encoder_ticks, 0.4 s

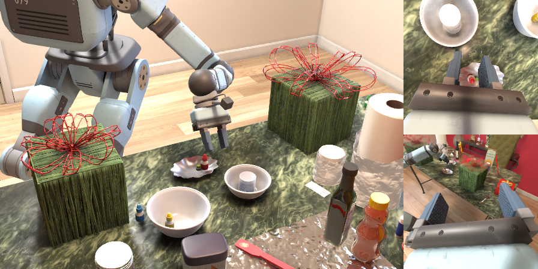R joints 46 39 -32 120 104 -47 135, 522 -109 1143, 15 99 -7, 95 -12 29, 94. L joints -21 41 38 117 -150 80 30, 402 704 866, 48 41 -77, 64 -76 0, 33. Torso joints 227. Camera 1406 1011 1572, -80 -28 -54, -33 94 1
2568,2491,1685,3411,3236,1516,3587,94,1804,2517,2486,3380,344,2958,2391,33,227

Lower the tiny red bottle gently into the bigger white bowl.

2568,2491,1685,3412,3235,1517,3587,94,1781,2486,2476,3438,318,2974,2416,33,227
